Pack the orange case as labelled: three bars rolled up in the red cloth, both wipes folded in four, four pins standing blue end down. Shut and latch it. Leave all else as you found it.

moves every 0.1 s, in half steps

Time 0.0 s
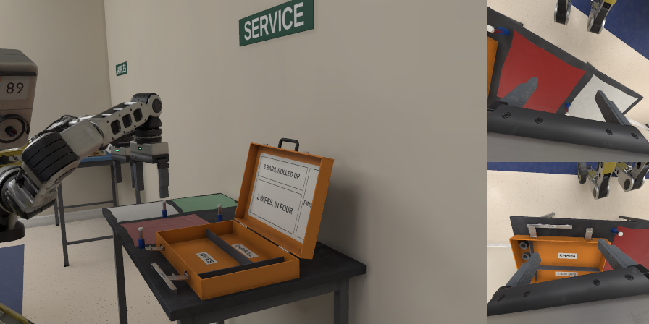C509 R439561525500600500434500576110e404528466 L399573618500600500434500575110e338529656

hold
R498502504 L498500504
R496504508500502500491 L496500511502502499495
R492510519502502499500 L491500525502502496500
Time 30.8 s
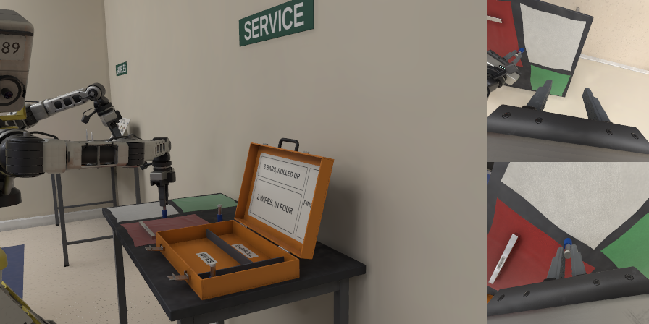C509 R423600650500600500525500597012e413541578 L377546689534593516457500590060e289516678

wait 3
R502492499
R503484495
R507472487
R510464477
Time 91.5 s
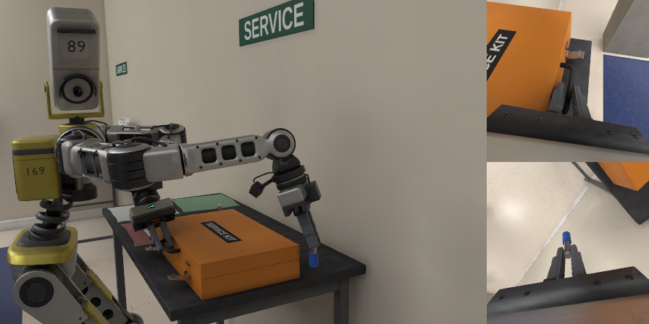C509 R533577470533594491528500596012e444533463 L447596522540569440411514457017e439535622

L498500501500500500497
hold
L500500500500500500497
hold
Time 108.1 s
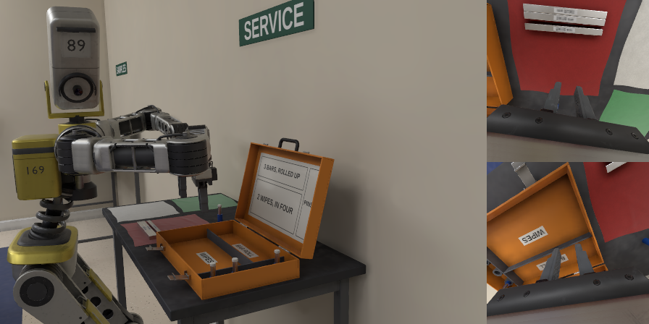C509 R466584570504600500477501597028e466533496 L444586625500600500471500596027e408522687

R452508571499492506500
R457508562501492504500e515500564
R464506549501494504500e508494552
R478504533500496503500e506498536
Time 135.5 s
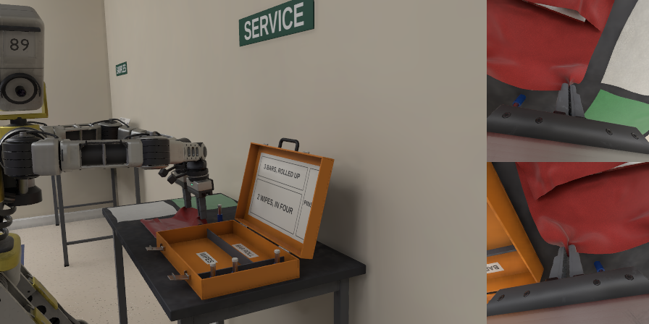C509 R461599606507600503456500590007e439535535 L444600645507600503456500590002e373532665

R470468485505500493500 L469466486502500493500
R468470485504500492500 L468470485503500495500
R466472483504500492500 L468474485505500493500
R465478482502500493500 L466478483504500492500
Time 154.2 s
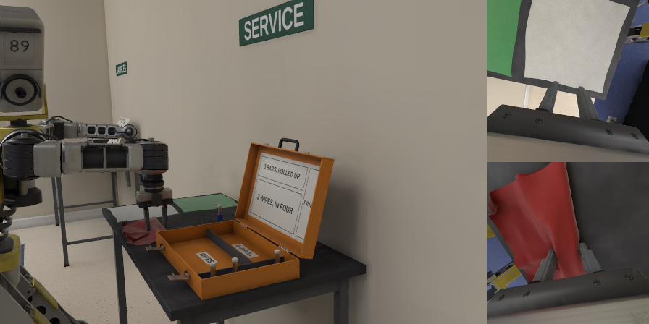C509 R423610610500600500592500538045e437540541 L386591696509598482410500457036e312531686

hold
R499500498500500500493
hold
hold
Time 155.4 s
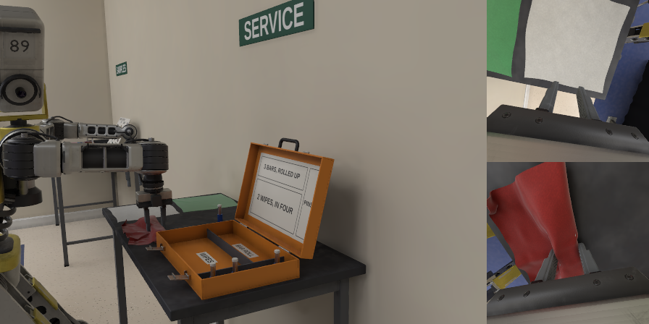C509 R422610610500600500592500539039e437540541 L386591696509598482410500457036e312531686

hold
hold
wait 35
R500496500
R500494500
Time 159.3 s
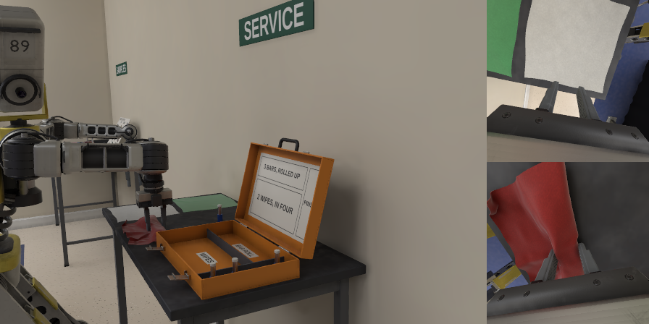C509 R422610610500600500592500539039e437540541 L386591696509598482410500457036e312531686

R500490500
R500486500
R500480500
R500472500
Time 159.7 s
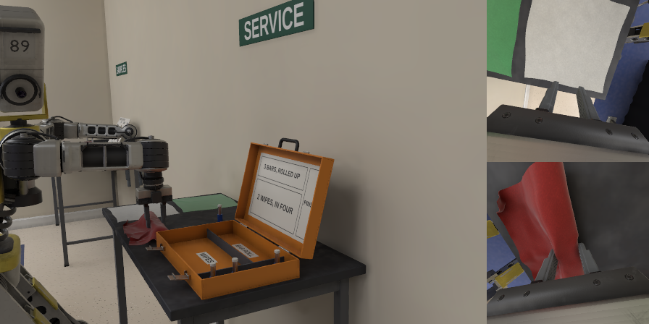C509 R422607610500600500592500539039e437538541 L386591696509598482410500457036e312531686

R499466498
R499462498
R499456496
R499448496
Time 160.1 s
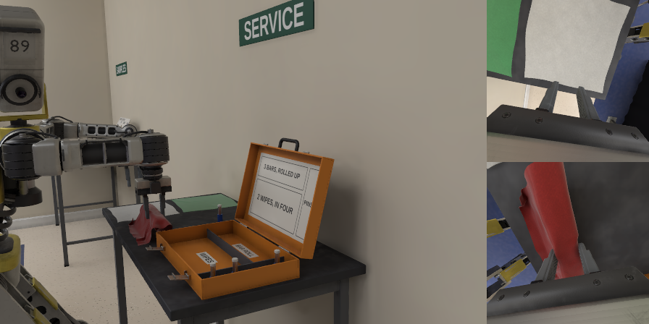C509 R422598609500600500592500539039e438534540 L386591696509598482410500457036e312531686

R498446497
R500448497
R499450496
R499450496
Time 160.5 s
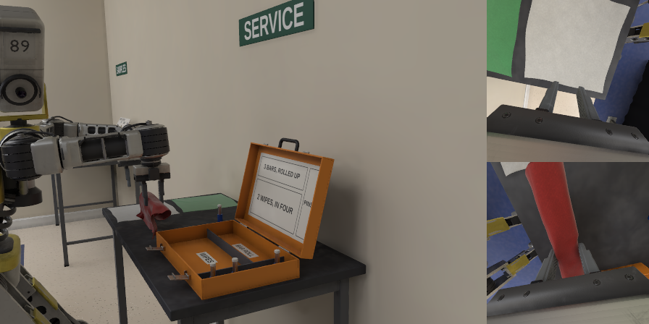C509 R422587608500600500592500539039e438529538 L386591696509598482410500457036e312531686

R498454497
R499462498
R499474498
R500484500
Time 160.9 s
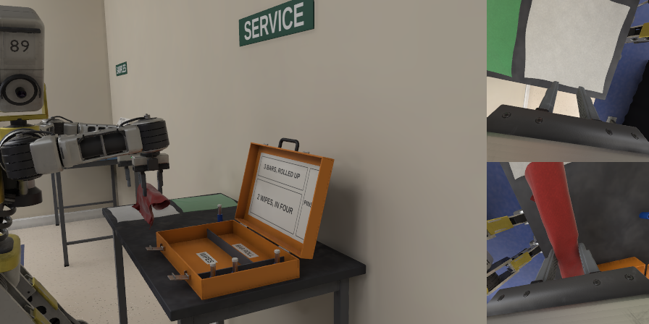C509 R422580608500600500592500539039e438525538 L386591696509598482410500457036e312531686

Re499488498
hold
R500498500
hold
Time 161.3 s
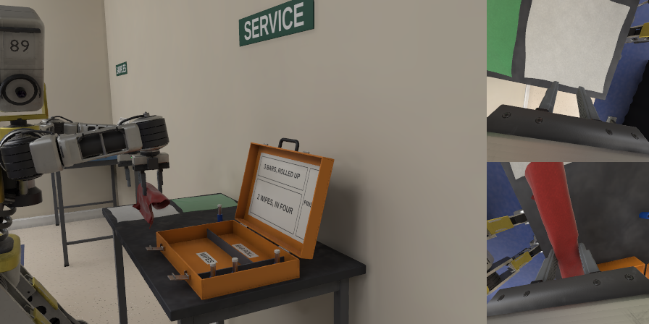C509 R422580608500600500592500539039e438523538 L386591696509598482410500457036e312530686

hold
hold
hold
hold
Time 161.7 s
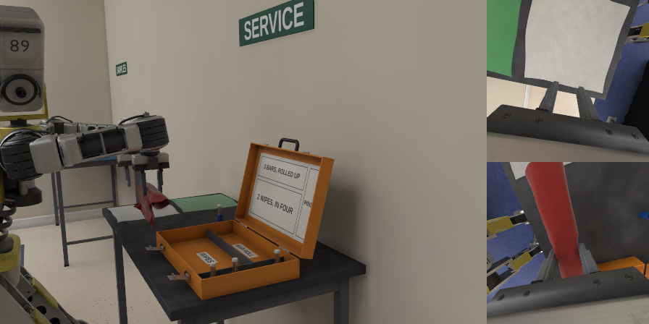C509 R422580608500600500592500539039e438523538 L386591696509598482410500457036e312530686

hold
hold
hold
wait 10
R502498496502504499500
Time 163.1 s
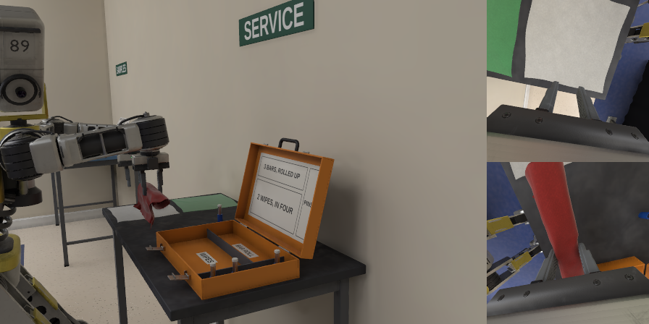C509 R422580608500600500592500539039e438523538 L386591696509598482410500457036e312530686

R505498493502508499500
R508496488500516500500
R511494481500524500500
R516492475502530499500
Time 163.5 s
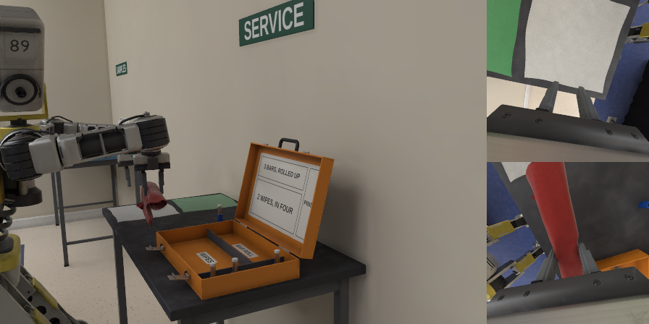C509 R423579605500600500596500528039e439523535 L386591696509598482410500457036e312530686

R518492471502534499500
R518492471499536498500
R518492471499536498500
R518492471500536500500
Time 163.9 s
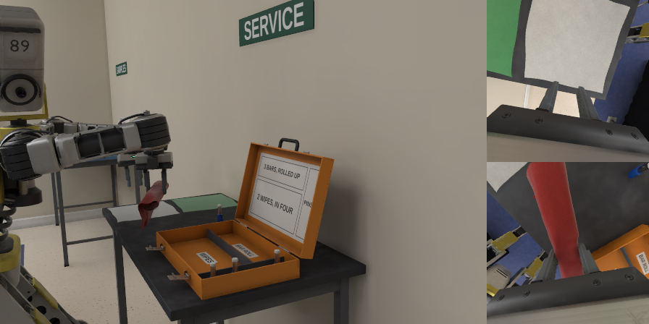C509 R427578599501600500600499501039e440522528 L386591696509598482410500457036e312530686

R518492471500534500500
R518492471500534500500
R518492471499536498500
R519494469499536498500
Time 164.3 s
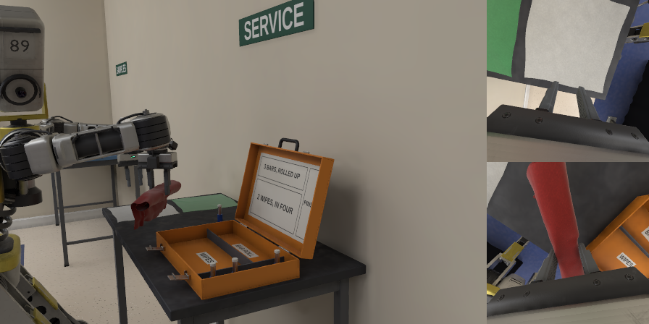C509 R431576593500600500597500475039e441521521 L386591696509598482410500457036e312530686

R519494469500536500500
R518496468500536500500
R518498468499536498500
R518498468499536498500
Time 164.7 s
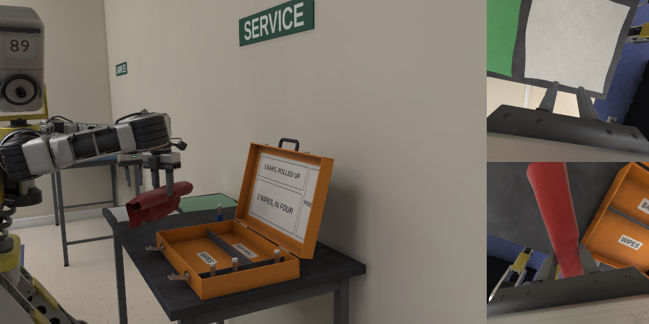C509 R435576586500600500586500450039e442520514 L386591696509598482410500457036e312530686

R519498469500536500500
R519498469500536500500
R519498469499536498500
R519498469499536498500
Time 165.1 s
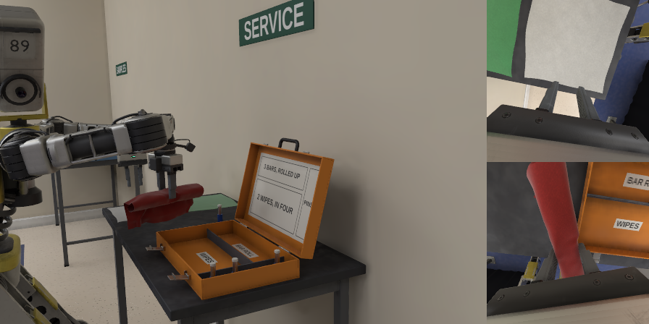C509 R439576579500600500569500428039e442521507 L386591696509598482410500457036e312530686

R519498469499536498500
R519498469500536500500
R518498468500536500500e495496471
R518500468500536500500e494494469
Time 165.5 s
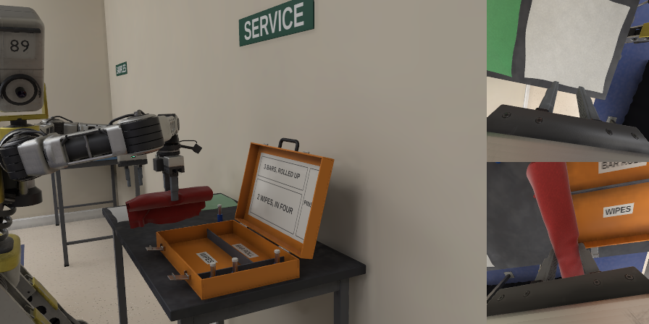C509 R443576573500600500547500412039e441520500 L386591696509598482410500457036e312530686

R519500469499534498500e495496474
R519498469497534500500e495498474
R519498469498536501500e493498472
R520498471500536500500
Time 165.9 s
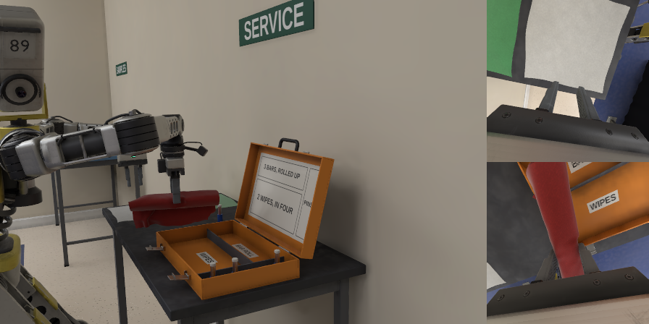C509 R447576566500600500522500402039e439520494 L386591696509598482410500457036e312530686

R520498471499536498500
R519500469499536498500
R519500469500536500500
R521500468498536501500
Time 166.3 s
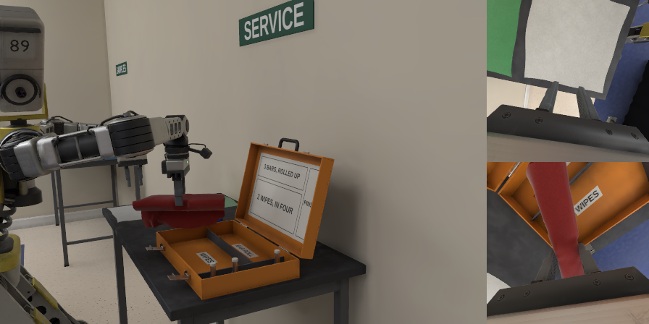C509 R452576559501600500495500400039e438521488 L386591696509598482410500457036e312530686

R522498470498536501500
R520498471500534500500
R519500469499534498500
R519500469497536500500
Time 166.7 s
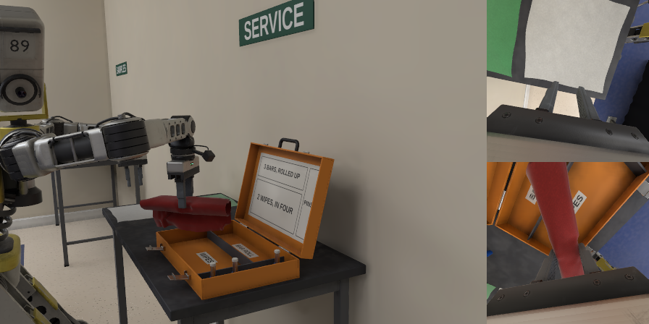C509 R457576553501600500469500405039e436521483 L386591696509598482410500457036e312530686

R519500472498536501500
R517500476500536500500
R515502478500536500500
R514504482500536500500
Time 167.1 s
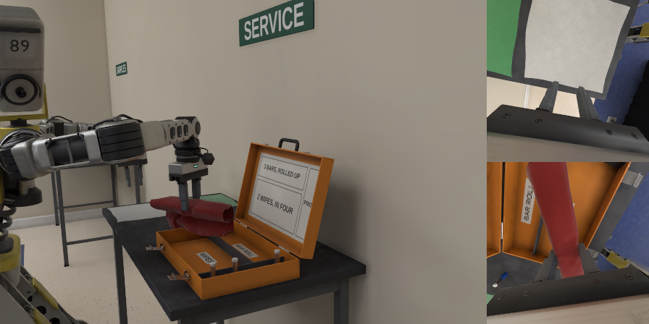C509 R460577547501600500444500417039e435522480 L386591696509598482410500457036e312530686

R512506483498536501500
R513506484498534501500
R515504483500534500500e494496489
R515506483500536500500
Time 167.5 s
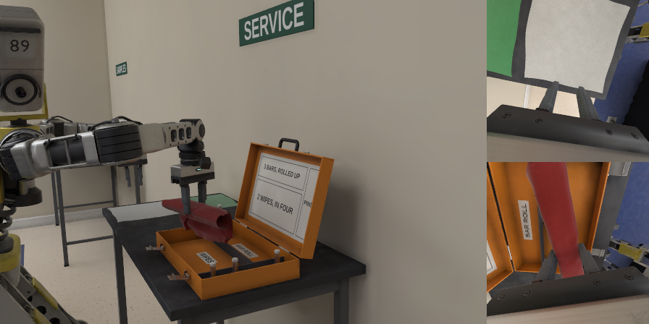C509 R463578544500600500424500435039e434523478 L386591696509598482410500457036e312530686

R513506484500536500500
R513514487498530501500
R514520492498522501500
R514528499498514501500
